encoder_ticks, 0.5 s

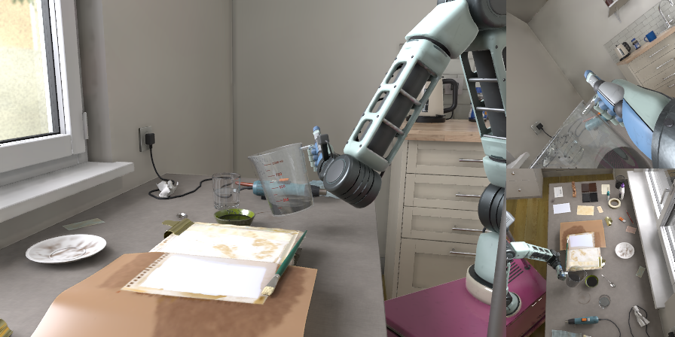R joints -83 18 -1 131 93 -95 45, 535 342 189, 92 39 -9, 40 -89 22, 0, tips 56 80 67, 19 37 50, 4 39 49, -10 37 47, -25 39 46. Camera -283 863 348, 88 -43 -20, -44 -90 0
1100,2251,2032,3535,3102,962,2561,0,56,80,67,19,37,50,4,39,49,-10,37,47,-25,39,46

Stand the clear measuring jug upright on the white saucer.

1096,2268,2025,3534,3093,928,2648,0,54,81,67,20,38,47,5,40,45,-10,39,44,-25,39,45
